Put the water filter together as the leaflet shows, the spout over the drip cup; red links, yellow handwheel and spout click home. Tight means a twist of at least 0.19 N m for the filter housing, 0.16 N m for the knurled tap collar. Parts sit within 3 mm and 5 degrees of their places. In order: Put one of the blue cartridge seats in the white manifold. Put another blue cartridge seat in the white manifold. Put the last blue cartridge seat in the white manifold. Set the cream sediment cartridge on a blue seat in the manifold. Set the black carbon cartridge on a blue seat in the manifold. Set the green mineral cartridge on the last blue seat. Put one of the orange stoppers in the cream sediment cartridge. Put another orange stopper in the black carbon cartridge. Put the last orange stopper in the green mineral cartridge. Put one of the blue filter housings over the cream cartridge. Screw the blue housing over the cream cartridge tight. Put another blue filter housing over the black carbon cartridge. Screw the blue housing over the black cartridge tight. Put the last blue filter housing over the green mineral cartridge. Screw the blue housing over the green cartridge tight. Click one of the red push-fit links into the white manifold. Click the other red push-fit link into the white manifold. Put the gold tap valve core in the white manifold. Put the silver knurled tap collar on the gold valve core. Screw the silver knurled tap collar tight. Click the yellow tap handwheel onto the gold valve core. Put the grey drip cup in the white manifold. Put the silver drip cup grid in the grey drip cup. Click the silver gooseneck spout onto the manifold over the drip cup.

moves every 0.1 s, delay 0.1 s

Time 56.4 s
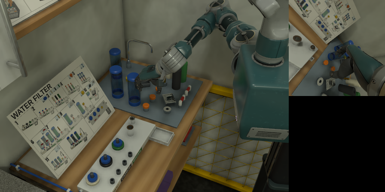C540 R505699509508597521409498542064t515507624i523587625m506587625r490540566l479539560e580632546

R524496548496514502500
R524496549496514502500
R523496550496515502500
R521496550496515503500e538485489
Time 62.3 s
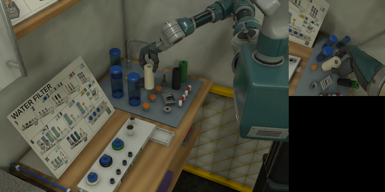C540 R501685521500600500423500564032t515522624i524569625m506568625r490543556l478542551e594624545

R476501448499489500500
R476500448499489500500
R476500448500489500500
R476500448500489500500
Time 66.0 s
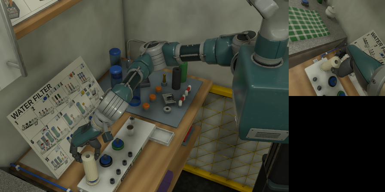C540 R449701415503600497400502491032t516522624i524570625m506568625r490543556l478542551e508653494

hold
hold
R501499499500501500500t501514497i499491498m500495498
R501499499500502500500t500501500i500500501m500499500
Rt500499500i500501500m500501500
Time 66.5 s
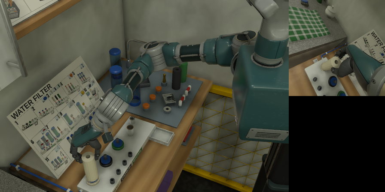C540 R449701415503600497400502492033t515521624i524570625m506568625r490543556l478542551e508653494

R501498499t500499500i500501500m500502500
R501488499t500499500i500502500m500502500e497491500
R502477501t500498500i500503500m500503500
R506471510501501500500t500493500i500508500m500509500r500500503l500499503
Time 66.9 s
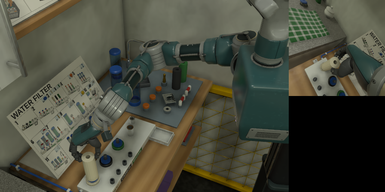C540 R450696415502600497400502493038t515519624i524573626m506571625r490543556l478542551e507650495

R512473522501503500500t500489500i500513500m500514500r500499504
R518483536500506500500t500490500m500513500r500497505l501498506
R522495547500508500500r500498505l500499503e523495539
R524501551500509500500r500500504l500500503
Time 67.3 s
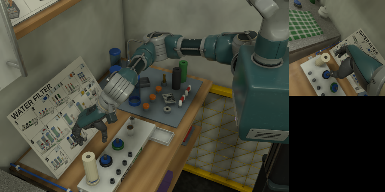C540 R456689429502600497400502500063t515508625i524586626m506586625r490540562l478540556e513646507

R524502550501510500500m501501500r500501503l500500502
R525503549501510499500r500500502
R525502549501509499500i500501500
R526502550501509500500r500499501l501500501e540493535
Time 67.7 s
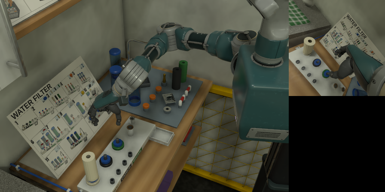C540 R464690448501600497401502513065t515507624i524586626m507586625r490541565l478540558e523646519

R527502549501510500500r500500501
R527501549500510500500r500500501
R527502548500509499500l500499501
R528502548501509499500
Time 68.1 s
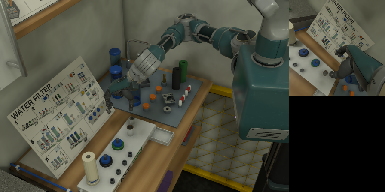C540 R477691472501600498404501528065t515507624i524587626m507586625r490540566l479539559e546643536

R528502548501510500500
R529502547501510500500
R530501547500510500500
R531501546500510500500
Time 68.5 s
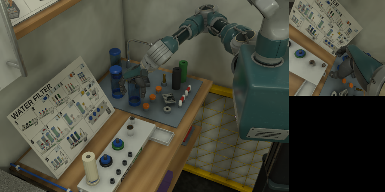C540 R488692493500600498409501541065t515507624i524587626m507586625r490540566l478539560e568636544

R532502546501510500500
R533502545501509500500
R534502544501509500500
R535501543500510500500
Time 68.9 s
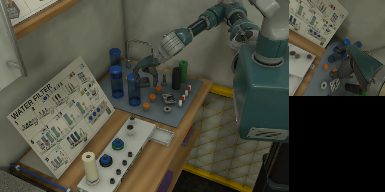C540 R502693513500600499416500554065t515507624i524587626m507586625r490540566l478539560e591626545

R536501543500510500500e549476488
R537501543501510500500e547478485
R537502542501510500500e544479484
R538502541500510500500
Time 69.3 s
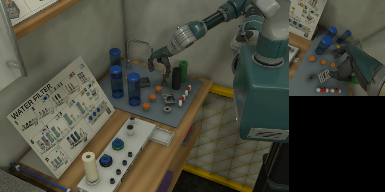C540 R517693532500600500424500565065t515507624i524587626m507586625r490540566l478539560e611616540

R537501541500509500500
R537502541501509499500
R534503539501509500500
R526508530501507500500
